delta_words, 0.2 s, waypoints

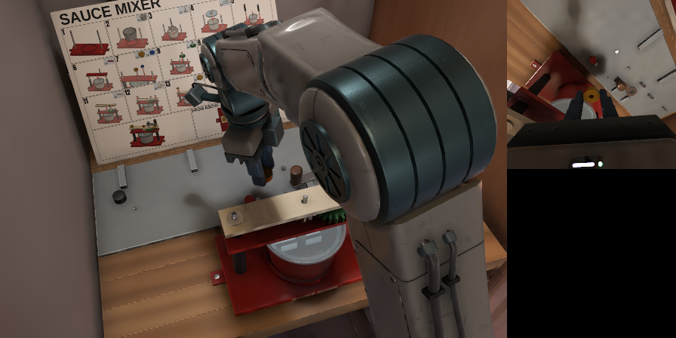R -6 592 485, 16 99 -5, 36 -1 93, 29. Camera 1599, -3 77 64, 100 4 0

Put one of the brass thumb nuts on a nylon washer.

R left 11 up 39 near 32 ccw 2 close 29
